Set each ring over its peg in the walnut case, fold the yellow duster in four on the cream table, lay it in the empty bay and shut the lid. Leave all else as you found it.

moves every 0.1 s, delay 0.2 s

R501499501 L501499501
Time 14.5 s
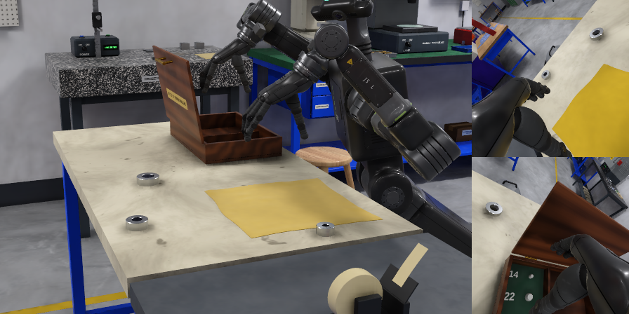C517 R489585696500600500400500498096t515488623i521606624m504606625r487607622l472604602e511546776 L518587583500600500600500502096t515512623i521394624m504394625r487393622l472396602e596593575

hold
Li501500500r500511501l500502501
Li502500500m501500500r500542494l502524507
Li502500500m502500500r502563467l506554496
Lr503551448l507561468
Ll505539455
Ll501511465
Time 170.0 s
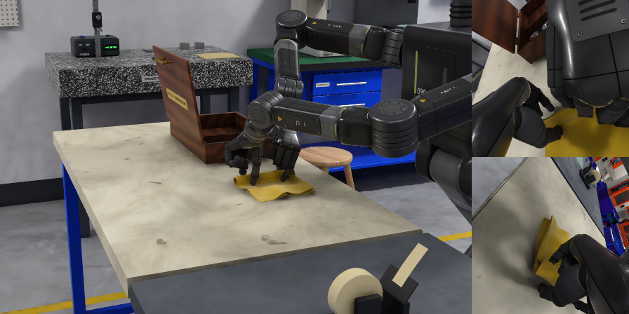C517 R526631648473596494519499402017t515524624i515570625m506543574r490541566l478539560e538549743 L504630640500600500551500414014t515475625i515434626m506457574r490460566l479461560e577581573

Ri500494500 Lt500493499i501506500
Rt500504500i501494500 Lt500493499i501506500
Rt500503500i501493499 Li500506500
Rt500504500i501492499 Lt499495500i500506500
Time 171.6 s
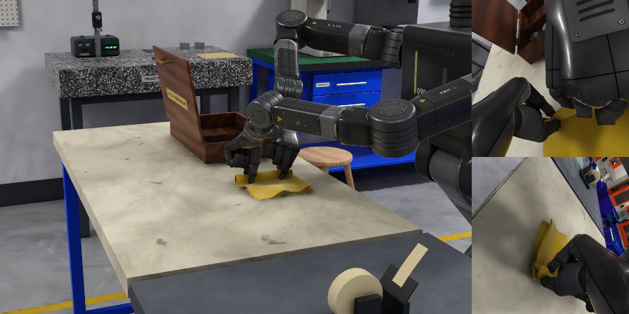C517 R526630649473596494519499402000t514536626i516553626m506543574r490541566l478539560e538549744 L504630641500600500551500414000t516465625i517449626m506457569r490460561l479460555e577582573

R502493498t502517495i503486495m500500497 L502495496m500500497l500499498
R502485497m500500497r500500497l501500497 L502486494m500500497r500499498l500499498
R505473492500499500500m500500497r500500497l501500497 L504473490500499500500i502513495m500499498r499499498
R507464487500498500500m500500497 L507464485500498500500t500487496m500499498l500499499e503481482
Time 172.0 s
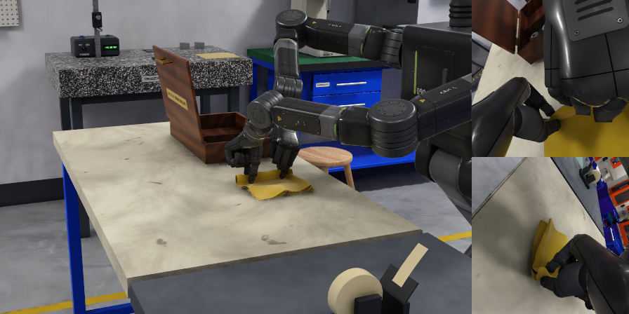C517 R526629648473596495519500402000t515536625i520550626m506543571r490541563l479539557e538549744 L505630640500600500551500414000t516464625i517449625m506456565r491459558l479459553e577581573

R509458482500496500500m500500497r500500497l500500498 L509458479500497500500m500499499r499499499l500499499e505477477
R510456478500495500500m500500497l500500498 L510456475500496500500r500498499
R510457476500494500500m500500497r500501497e498477484 L511456471500494500500
R511459473500493501500t502516495m500500497l500501498 L513458468500492501500
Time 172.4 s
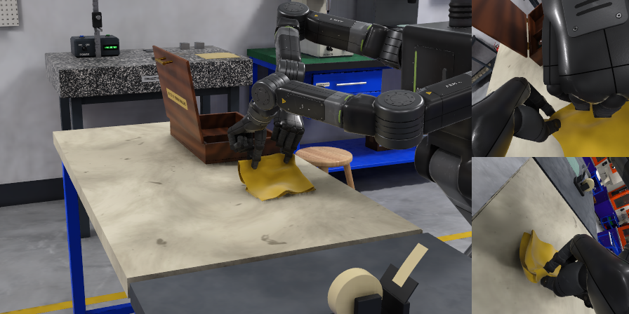C517 R528616643473596494522499402000t514537625i521550626m506543567r490540560l479539554e538543742 L507617635500600500554500416000t516464625i517449625m506455563r490458556l478458551e578575566

R512463470500491501500r499501498 L516461463500490501500
R514467467500489501500m500501498r499501498 L518465459500489501500
R513469465500487501500l500501499 L520468455499487500500
R514471464499486501500m500501499r500501499e493492469 L521471454499486500500
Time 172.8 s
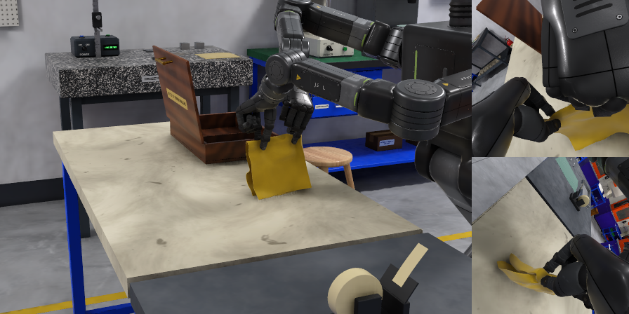C517 R531602633473596491532500405000t514537625i521550626m506543564r490541557l479540552e537535735 L512602622499600500562501422000t516464625i517449625m506455563r490457556l478458551e583568555

R514472464499486501500r500501499l500501499 L521471454499486501500e529483468
R514472464499486502500l500501500 L521472455499486501500
R514472464499486502500l500501500 L521471455498486501500
R513474465499486501500 L520474456498486500500
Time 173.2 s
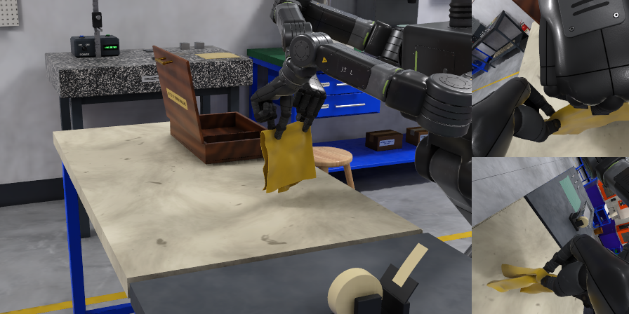C517 R536591619474595486548500412000t514537625i521550626m506545563r490542556l478541551e534531724 L519591605498600498575501434000t516464625i517449625m506455563r490457556l478458551e594563542

R512476468499487501500 L518475460499488500500
R510480474499490501500 L515479467499490500500
R507487485499494501500 L510487480499494500500
L504494493499497500500
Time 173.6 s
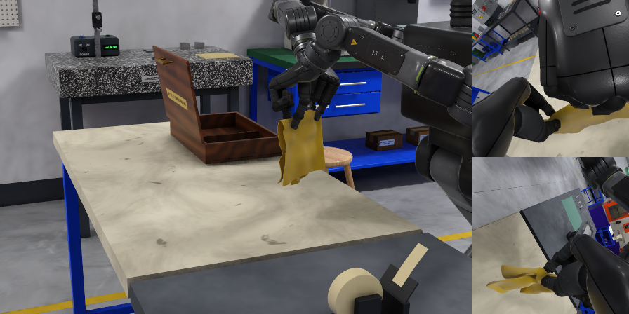C517 R541581606475595480563500422000t514537625i521550626m506545563r490543556l478542551e532531711 L526582589497600497586501448000t516464625i517449625m506455563r490457556l478458551e605557533

hold
hold
L500499501
hold
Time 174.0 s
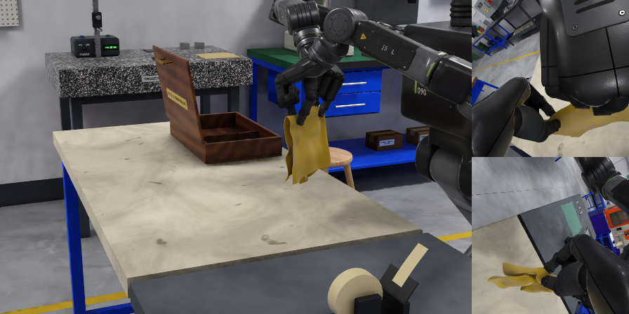C517 R542579603476595479566500425000t514537625i521550626m506545563r490543556l478542551e532531706 L528579585497600496588500452000t516464625i517449625m506455563r490457556l478458551e609556531

hold
hold
hold
hold
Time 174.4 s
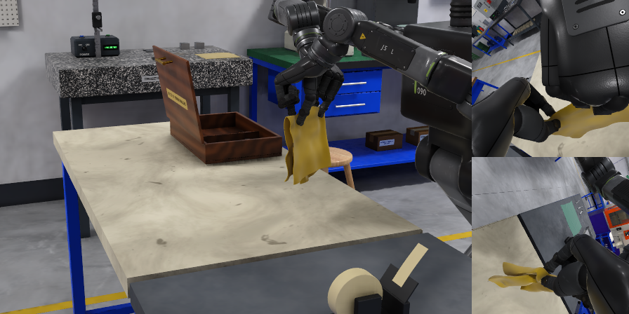C517 R542579603476595479566500425000t514537625i521550626m506545563r490543556l478542551e532531706 L528579585497600496588500452000t516464625i517449625m506455563r490457556l478458551e609556531

B501497496
B503488486
B505475472
B507461458
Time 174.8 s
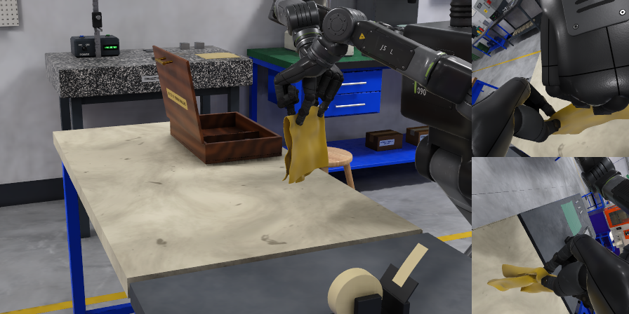C517 R542579604475595479565500424000t514537625i521550626m506545563r490543556l478542551e532531707 L527579586497600496587500451000t516464625i517449625m506455563r490457556l478458551e608556531

B509451447
B511442438
B511437431
B511434428
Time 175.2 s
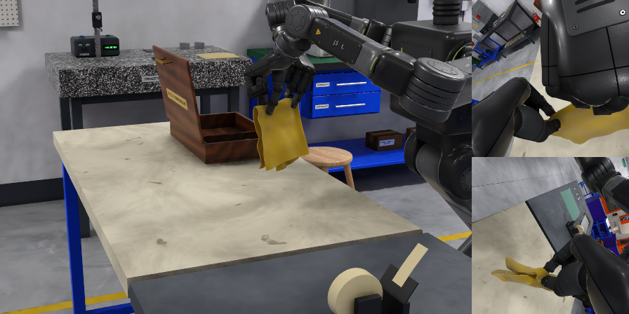C517 R527579631473595482555500416000t514537625i521550626m506545563r490543556l478542551e531532731 L510579616497600496580500440000t516464625i517449625m506455563r490457556l478458551e587556548

B511434428
B511437431
B510443437
B509450445
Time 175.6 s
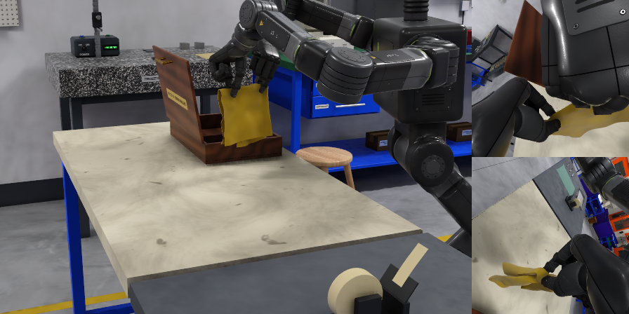C517 R511579678470595488537500407000t514537625i521550626m506545563r490543556l478542551e535531774 L491579666496600497567500425000t516464625i517449625m506455563r490457556l478458551e553556583

B507461456
B505473469
B503485483
hold
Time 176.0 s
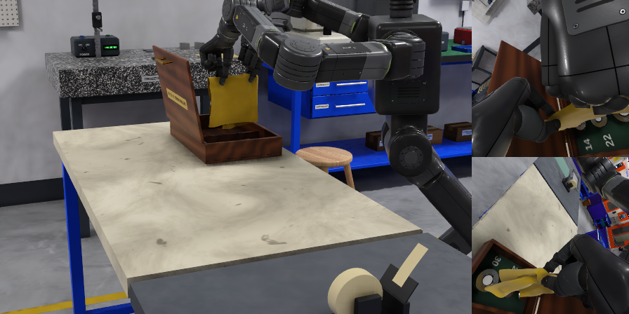C517 R506579714469595492523499403000t513537625i521550626m506545563r490543556l478542551e545531807 L485579705496600497555500416000t516464625i517449625m506455563r490457556l478458551e532556615

hold
hold
hold
hold
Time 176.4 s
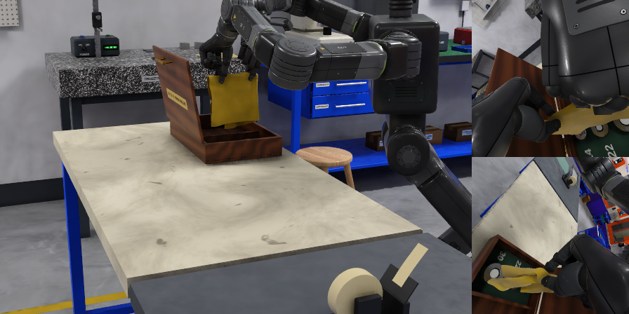C517 R506579716468595493521500402000t513537625i521550626m506545563r490543556l478542551e547531812 L484579707495600498553500415000t516464625i517449625m506455563r490457556l478458551e529556621

hold
hold
hold
hold
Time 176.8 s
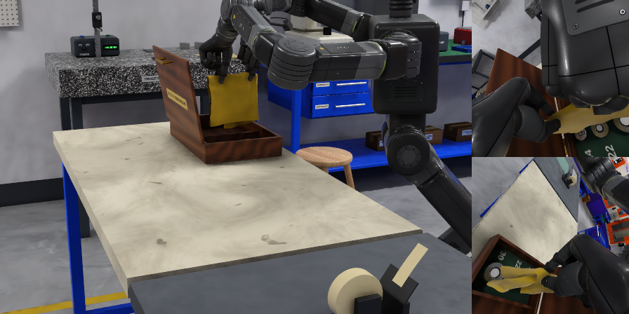C517 R505579717468595493521500402000t513537625i521550626m506545563r490543556l478542551e547531812 L484579708496600497553500415000t516464625i517449625m506455563r490457556l478458551e529556621

hold
R501499501 L501499501
hold
hold
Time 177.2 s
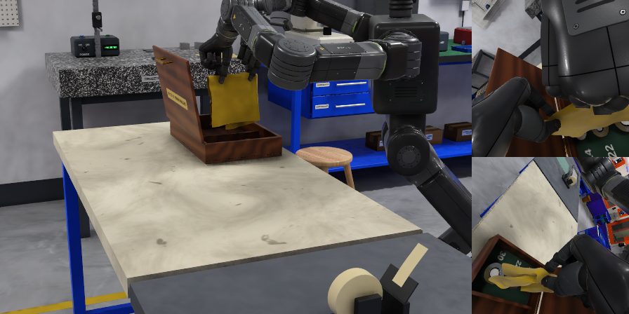C517 R505579717468595493521500402000t513537625i521550626m506545563r490543556l478542551e547531812 L484579708495600497553500415000t516464625i517449625m506455563r490457556l478458551e529556621

Ri498487494
hold
Ri500486494
hold
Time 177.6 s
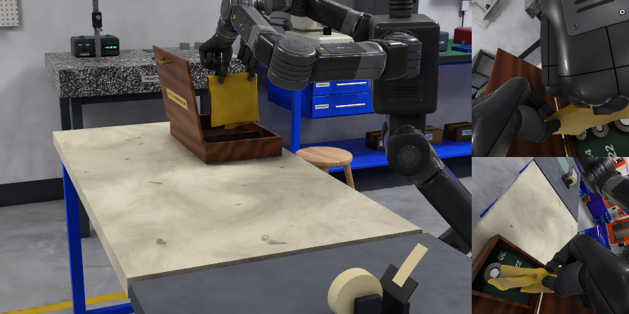C517 R505579717468595493521500402000t511538625i517551626m506545563r490543556l478542551e547531812 L484579708495600497553500415000t516464625i517449625m506455563r490457556l478458551e529556621

hold
hold
hold
hold
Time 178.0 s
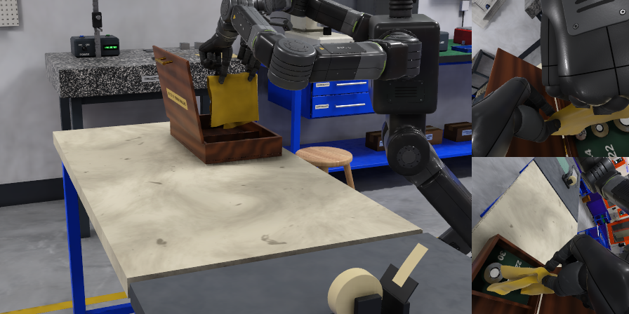C517 R505579717468595493521500402000t513538625i520551626m506545563r490543556l478542551e547531812 L484579708496600497553500415000t516464625i517449625m506455563r490457556l478458551e529556621

hold
hold
hold
hold
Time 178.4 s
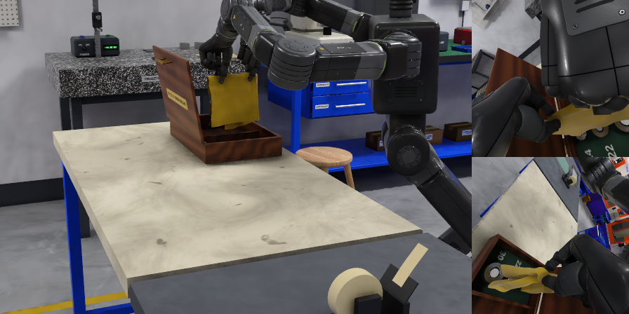C517 R505579717468595493521500402000t513538625i520551626m506545563r490543556l478542551e547531812 L484579708495600497553500415000t516464625i517449625m506455563r490457556l478458551e529556621

hold
hold
hold
hold
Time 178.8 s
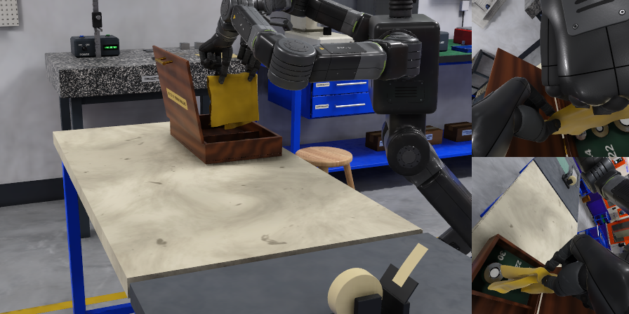C517 R505579717468595493521500402000t513538625i520551626m506545563r490543556l478542551e547531812 L484579708495600497553500415000t516464625i517449625m506455563r490457556l478458551e529556621

R499511505 L499511504
R495524509 L496523509
R492534516500499500500 L492534515
R490534520e500521511 L489533520
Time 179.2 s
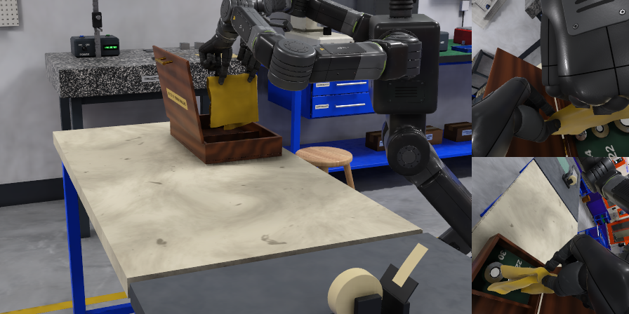C517 R505582717468595493521500402000t513538625i520551626m506545563r490543556l478542551e547532813 L484582709495600497553500415000t516464625i517449625m506455563r490457556l478458551e529556622

R489530526 L489530525
R489525529 L489525529
R489522532 L489522532
R489522532 L489522532
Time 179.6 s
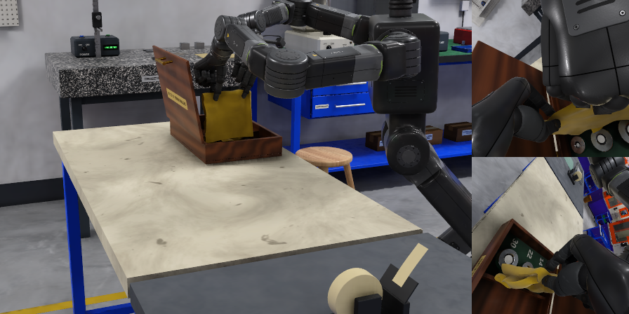C517 R500594725468595493522500402000t513538625i520551626m506545563r490543556l478542551e547540817 L480594716496600497553500415000t516464625i517449625m506455563r490457556l478458551e526562627

R489523531 L489522531
R489523530e507515512 L489523530
R489524529 L489524529
R489524529 L489524528
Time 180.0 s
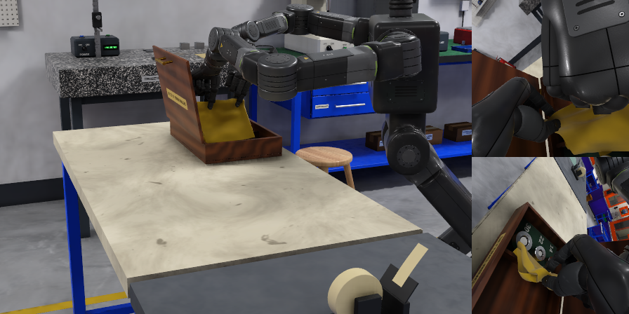C517 R496603737468595493522500402000t513538625i520551626m506545563r490543556l478542551e550548823 L475603728496600497553500415000t516464625i517449625m506455563r490457556l478458551e522566638

R490525528 L490524528
R490524528 L490525528e496508530
R490523526 L490523526
R491521524 L491521524
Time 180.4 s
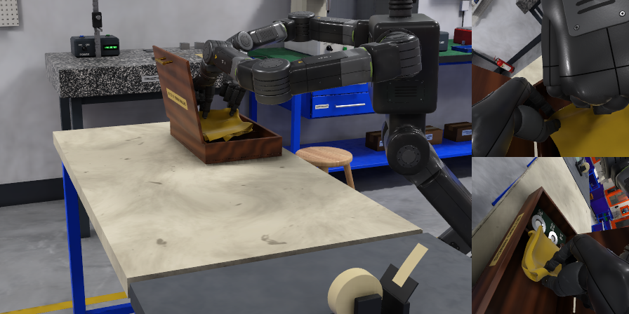C517 R491613748469595493522500402000t513538625i520551626m506545563r490543556l478542551e552554827 L470613740496600497553500415000t516464625i517449625m506455563r490457556l478458551e520571649

R492518520 L492518520
R493516518 L494516517
R495513515e500506500 L495513514
R496511513 L496510513
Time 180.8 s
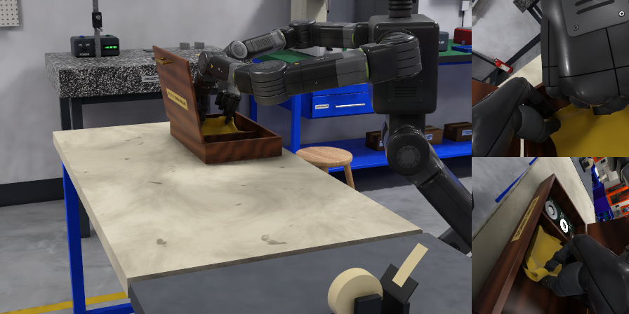C517 R487621757469595493522500402000t513538625i520551626m506545563r490543556l478542551e554561830 L466621749496600497553500415000t516464625i517449625m506455563r490457556l478458551e519574660

R497506508 L497506508
L499502503
R501499499
hold
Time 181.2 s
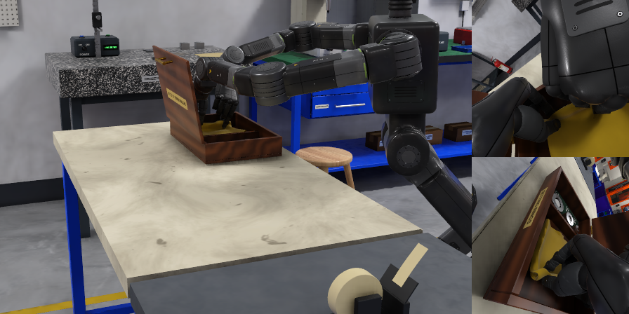C517 R486625762468595493522500402000t513538625i520551626m506545563r490543556l478542551e555563830 L465625753496600497553500415000t516464625i517449625m506455563r490457556l478458551e519576666

L501499498500499500500
hold
hold
hold
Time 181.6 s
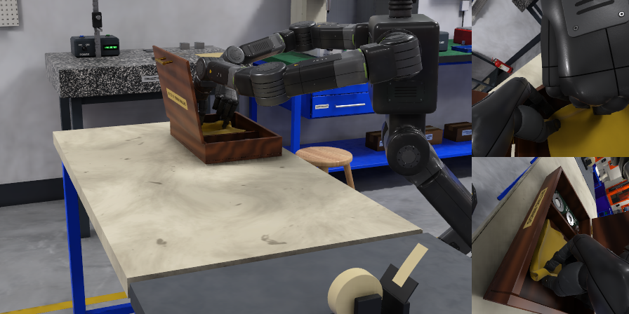C517 R486625762468595493522500402000t513538625i520551626m506545563r490543556l478542551e555563830 L465625753496600497554500416000t516464625i517449625m506455563r490457556l478458551e520576667

R501498498t503512496i499488495m500500501r500500501 L501497498t500489496i502510496m500500501r500501501
R502497496t502499499i497501499m500499505r500500503l500499501 L502496496t500498498i500499499m500501505r500502504l501502503
R502495495t502485500i496519501m500501507r500498508l500499504 L502495495t500508500i499486500m500501509r500502507l501502506
R502493495t503481500i497519500m500499509r500499506l501498505 L502493495t499511500i498480500m500499507r500502508l501502507
R502487495t501482499i497522499m500500507 L503485495t499512501i498483500m500500502r500500504
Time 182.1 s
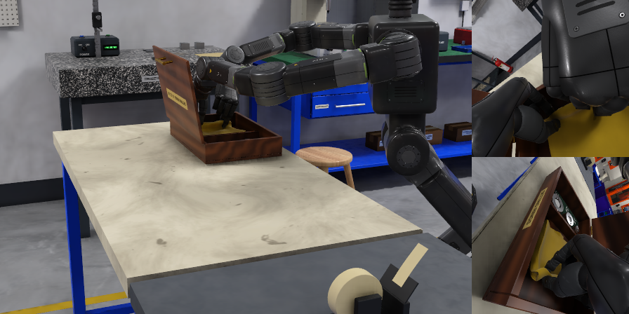C517 R486625761468595493522500402000t513537625i518552626m506544566r490542558l478541552e555563830 L465625752496600497554500416000t516464624i517448625m506456566r490458558l479459553e519575666

R503479494t500491499i498511499m500500502r500500502 L503477494t499506500i499492500m500500502r500500502l500501503
R503471494t500497500m500500502r500500502l500500502 L505470491t500502500i500499500m500500502r500500502
R503467494500502500500i500501500 L506467487
R502461495499506499500r500500502l500500502e501480501 L512465479501500499500m500500502
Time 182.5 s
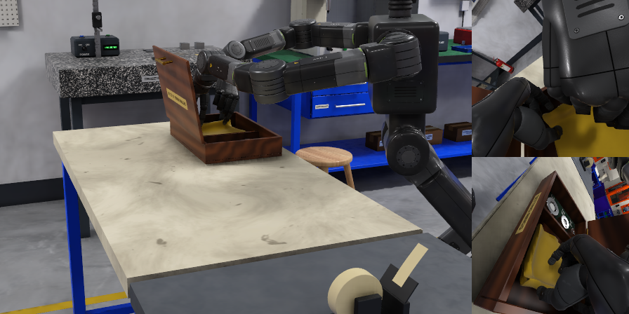C517 R486619760468595493522500402026t515518624i515575625m506544573r490541564l479540556e555561830 L465619751495600497554500416018t515476624i515430625m506456571r490459564l479461559e519574664

R501456496498510497500r500499501l500500502e503476502 L517464469501499498500
R500452498497514496500r500499501e505474503 L522466460501499498500e503485457
R499452500496517495500l501500501e507476504 L525468454501499498500e507486451
R497454501495519496500e508477504 L526472451501499498500
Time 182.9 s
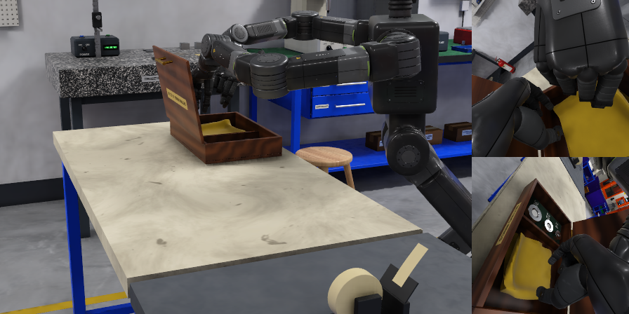C517 R487605758470595494513498401026t515518625i515576625m506544575r490541566l478539559e556554831 L470606742497600498555500416017t515476624i515430625m506456574r490460566l479461559e519569655

R495455501494519496500e507479502 L526476448502499498500e507494469
R492457500493518496500e505480500 L525480445e520496446
R489460499493518496500 L525487443503500499500e525498443
R485463497492518496500 L524493440503500500500
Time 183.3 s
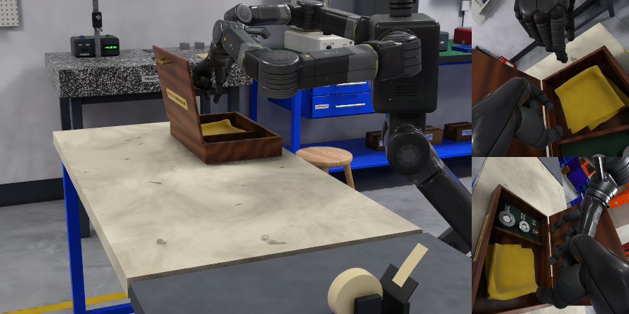C517 R485587759474596494489491401026t515518625i515576625m506544575r490540566l479539559e559544832 L480596724498600499556501417017t515476624i515430625m506456574r490460566l479461559e523564636

R482463495492518497500 L522497440503500500500
R479466494491517498500 L521500440502501501500
R476469493491517499500 L520503441502501501500
R472472492490516499500e492487486 L520504441502501501500
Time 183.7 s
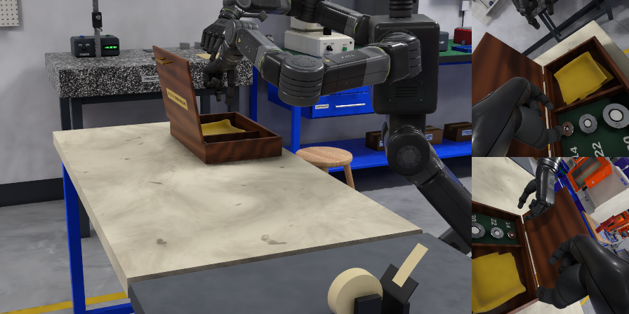C517 R479574757477597490465482408026t515518625i515576625m506544575r490540566l479539559e559538831 L488593702497600504556505417017t515476624i515430625m506456574r490460566l479461559e534564614

R470474491489516500500 L520505441503501501500
R468475490489515501500 L519504441503501501500
R467477490489515502500 L519504442503501501500
R465477489489515502500 L518503448502501501500
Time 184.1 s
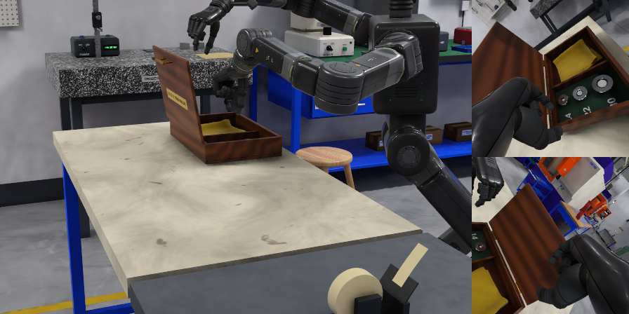C517 R468563754476595482447471420026t515518625i515576625m506544575r490540566l479539559e556533826 L496595680495600507555509417017t515476624i515430625m506456574r490460566l479461559e552565596

R462480488490515503500 L515502456502501501500
R457488485492512503500e477500467 L510501474
R452497483494509503500e473505459 L504500489
R456505484496505502500
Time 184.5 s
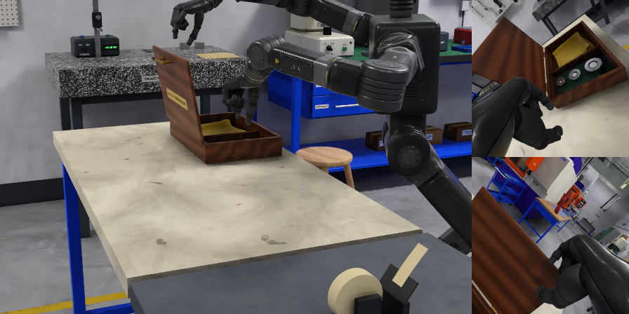C517 R454555749469592475434460437026t515518625i515576625m506544575r490540566l479539559e551532818 L502596661493599510554512416017t515476624i515430625m506456574r490460566l479461559e573562586

R466508488498502501500
R482506494
R494502498 L502498501
hold
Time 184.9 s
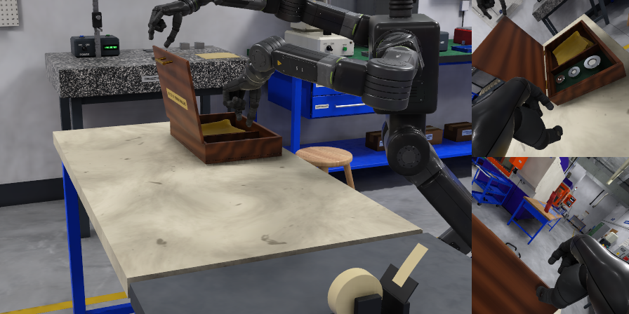C517 R438557742467590472430457443026t515518625i515576625m506544575r490540566l479539559e541535803 L502597660494599510554512416017t515476624i515430625m506456574r490460566l479461559e575561585

hold
hold
R501500501
hold
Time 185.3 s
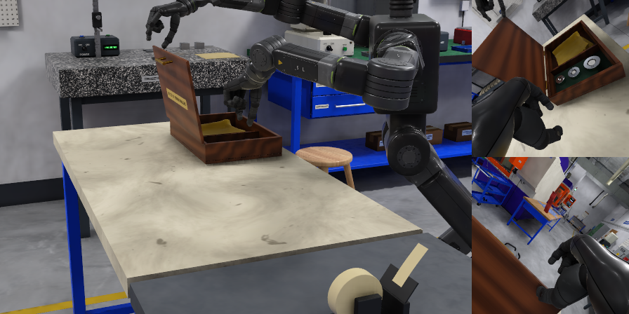C517 R438557742466590472431456443026t515518625i515576625m506544575r490540566l479539559e540536801 L502597660494599510554512416017t515476624i515430625m506456574r490460566l479461559e576561585

L501500502
hold
hold
hold
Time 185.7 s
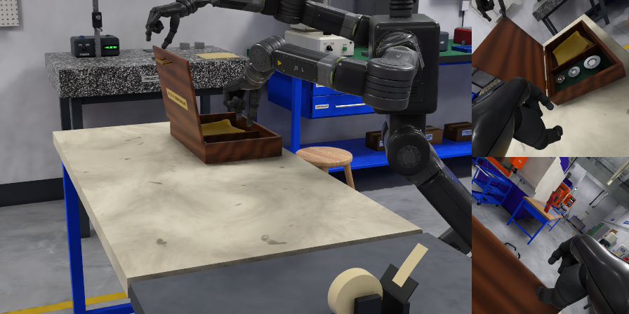C517 R437557742466590472431456443026t515518625i515576625m506544575r490540566l479539559e540537801 L502597660494599510554512416017t515476624i515430625m506456574r490460566l479461559e575561585

hold
Re498507500
Re496513500
R501499501e495517500
Re495518498 Le500499500
Re495519497 L501498501
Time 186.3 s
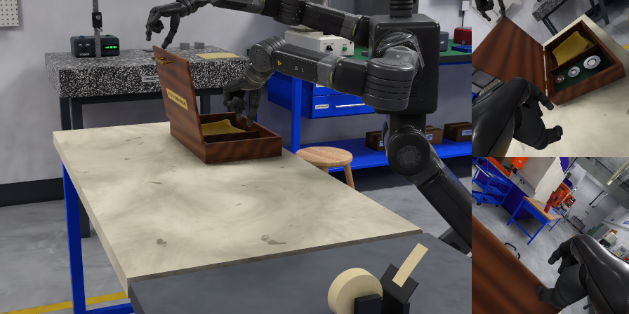C517 R438557742466590472431456443026t515518625i515576625m506544575r490540566l479539559e539539801 L502597660494599510554512416017t515476624i515430625m506456574r490460566l479461559e575561585

Re495519496
Re495520495
Re495521493
Re495518492
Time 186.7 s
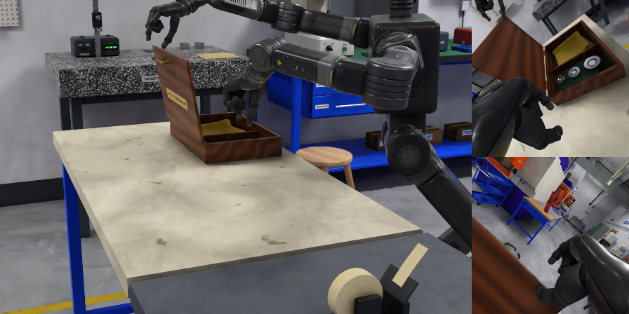C517 R437557742466590472431456443026t515518625i515576625m506544575r490540566l479539559e538546801 L502597660494599510554512416017t515476624i515430625m506456574r490460566l479461559e575560585

Re495518490
Re495517489
Re495518487
Re496517486
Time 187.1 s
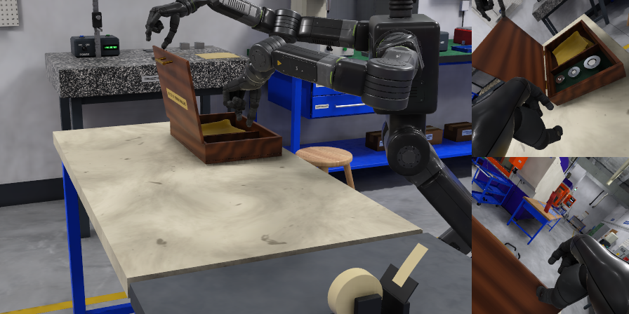C517 R437557742466590472431456443026t515518625i515576625m506544575r490540566l479539559e536553798 L502597660494599510554512416017t515476624i515430625m506456574r490460566l479461559e575561585

R503506502
R504514502
R505522503
R506524503
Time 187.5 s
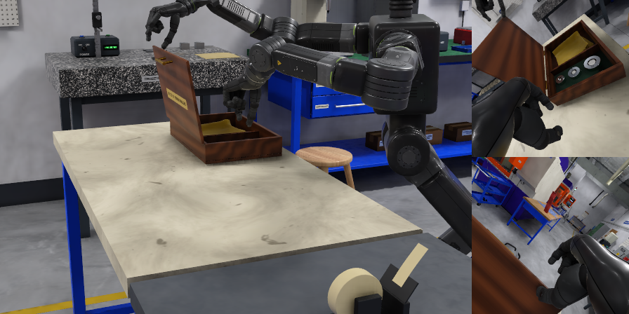C517 R438558742466590472431456443026t515518625i515576625m506544575r490540566l479539559e535559794 L502597660494599510554512416017t515476624i515430625m506456574r490460566l479461559e575561585

R510521505
R517515507499500501500e508526515
R525507511499500502500e512528521
R533501513498500502500
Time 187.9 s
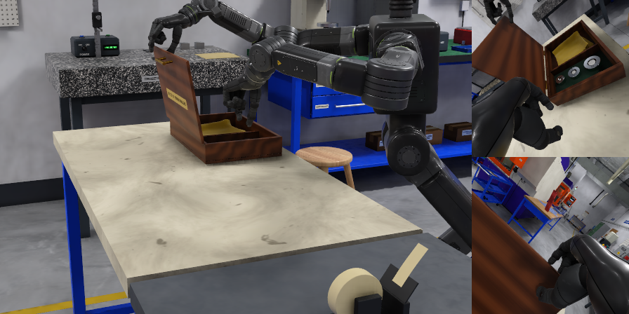C517 R439567743466590472431456443026t515518625i515576625m506544575r490540566l479539559e536567798 L502597660494599510554512416017t515476624i515430625m506456574r490460566l479461559e575561585

R539498517498500503500i500498500
R544499518497500503500
R547503519497500503500i500497500
R548508518496500504500
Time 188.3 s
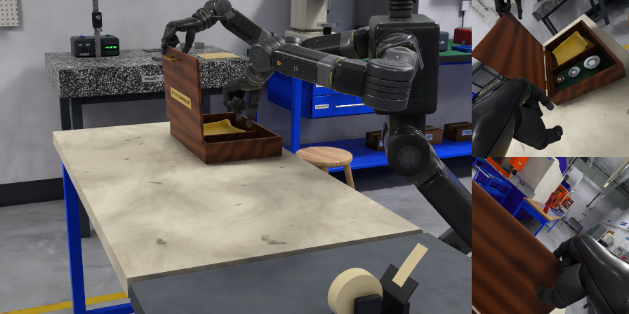C517 R450568747463588471432453444027t515518625i515577625m506544575r490540566l479539559e542577808 L502597660494599510554512416017t515476624i515430625m506456574r490460566l479461559e575561585

R548515514496499504500
R547522508495499505500i500498500
R544528507496499504500
R540534510497500503500
